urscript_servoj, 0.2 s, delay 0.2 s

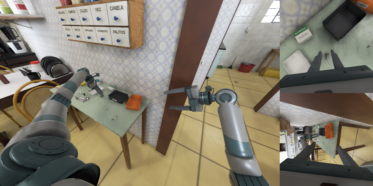R joints 48 4 -28 102 73 -86 68, 602 131 1020, 3 87 -49, -9 -48 -87, 95. L joints 41 65 -16 52 -104 88 -61, 578 760 833, 28 -19 -94, -55 -83 0, 39. Torso joints 660. Camera 130 49 1400, 69 42 -59, 52 -85 0
servoj([0.8414, 0.0784, -0.4911, 1.7751, 1.2655, -1.5036, 1.1888]) # right
rq_move(66) # right
servoj([0.7070, 1.1299, -0.2786, 0.9009, -1.8223, 1.5388, -1.0635]) # left
rq_move(177) # left
set_torso([0.660])

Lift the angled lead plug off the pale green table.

servoj([0.8419, 0.0787, -0.4906, 1.7767, 1.2664, -1.5044, 1.1902]) # right
servoj([0.6932, 1.1135, -0.2835, 0.8760, -1.8206, 1.5085, -1.0883]) # left
rq_move(183) # left
